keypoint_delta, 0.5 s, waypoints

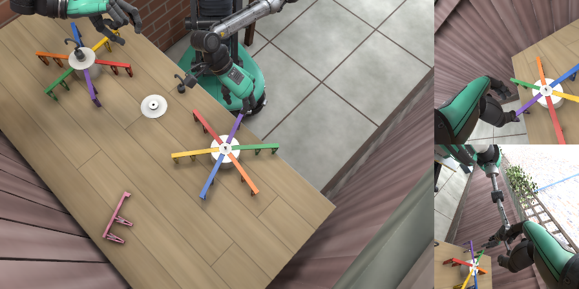R -217 643 526, 55 77 -32, 81 -40 43, 34, tips 15 23 124, 24 72 125, 6 72 125, -10 40 66, -21 39 60. L 54 847 440, 1 100 -3, -86 3 51, 33, tips 15 -23 125, 24 -71 126, 6 -71 125, -9 -40 66, -21 -39 60. Base. Camera 1023, 0 94 35, 100 0 0

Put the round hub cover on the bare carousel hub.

R500501499497502497504498501t500500500i500500500m500500500r500501500l500500500 L500501498504500498496500503t500500500m499500500r500500500l500500500 B573508420
